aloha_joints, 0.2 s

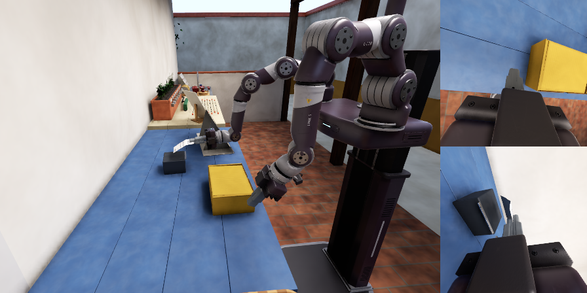R joints 15 77 25 69 -20 -76 -87, 651 -275 932, 99 7 -9, 9 0 100, 0. L joints 16 35 45 99 -39 -33 27, 452 222 908, 50 -21 -84, 0 -97 24, 0. Torso joints 824. Base. Camera 608 787 1344, -9 -92 -39, -99 10 -1
[0.283, 0.619, 0.793, 1.727, -0.684, -0.575, 0.467, 0.00, 0.266, 1.342, 0.436, 1.202, -0.341, -1.328, -1.516, 0.00, 0.824, 0.000, 0.000, 0.000]

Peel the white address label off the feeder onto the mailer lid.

[0.285, 0.620, 0.793, 1.727, -0.686, -0.576, 0.467, 0.00, 0.209, 1.296, 0.479, 1.261, -0.279, -1.375, -1.542, 0.00, 0.824, 0.000, 0.000, 0.000]
